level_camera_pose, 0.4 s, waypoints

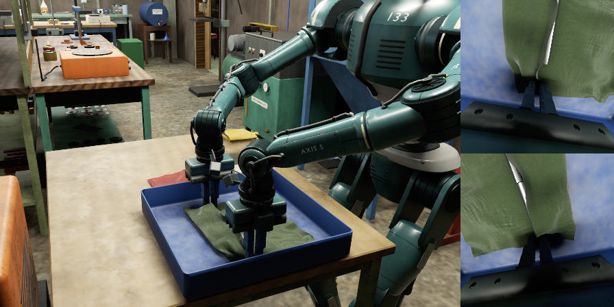R -42 500 915, 0 100 1, -92 1 -40, 9. L 56 499 706, 0 100 -1, 93 0 38, 11. Base. Camera 518, 1 37 93, 100 -2 0
R490625479500600501408501460009 L514625426500600499593500538011 B500500500

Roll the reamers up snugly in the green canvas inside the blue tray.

R490625479500600501408501460000 L514625426500600499593500538002
